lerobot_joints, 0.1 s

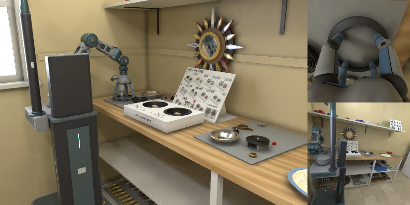R joints 43 49 28 101 0 51 -48, 171 -512 40, 0 0 -100, 72 -69 0, 115, tips 0 -69 166, 67 0 166, 0 66 166, -67 0 166. Torso joints 587. Base. Camera -1620 476 505, 79 -56 -25, -58 -82 -2
{"j1.pos": 42.8, "j2.pos": 48.9, "j3.pos": 27.8, "j4.pos": 101.2, "j5.pos": -0.2, "j6.pos": 50.9, "j7.pos": -47.5, "grip.pos": 72, "thumb_x.pos": 0.0, "thumb_y.pos": -68.6, "thumb_z.pos": 165.6, "index_x.pos": 66.9, "index_y.pos": 0.0, "index_z.pos": 165.8, "middle_x.pos": 0.0, "middle_y.pos": 65.5, "middle_z.pos": 166.1, "ring_x.pos": -67.0, "ring_y.pos": 0.0, "ring_z.pos": 165.9, "t1.pos": 587.2, "forward.pos": 0.0, "left.pos": 0.0, "turn_left.pos": 0.0}

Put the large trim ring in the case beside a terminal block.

{"j1.pos": 42.8, "j2.pos": 48.7, "j3.pos": 27.6, "j4.pos": 100.9, "j5.pos": 0.0, "j6.pos": 51.5, "j7.pos": -47.5, "grip.pos": 100, "thumb_x.pos": 0.0, "thumb_y.pos": -114.6, "thumb_z.pos": 145.9, "index_x.pos": 117.4, "index_y.pos": 0.0, "index_z.pos": 144.2, "middle_x.pos": 0.0, "middle_y.pos": 119.0, "middle_z.pos": 142.5, "ring_x.pos": -118.0, "ring_y.pos": 0.0, "ring_z.pos": 143.3, "t1.pos": 587.4, "forward.pos": 0.0, "left.pos": 0.0, "turn_left.pos": 0.0}
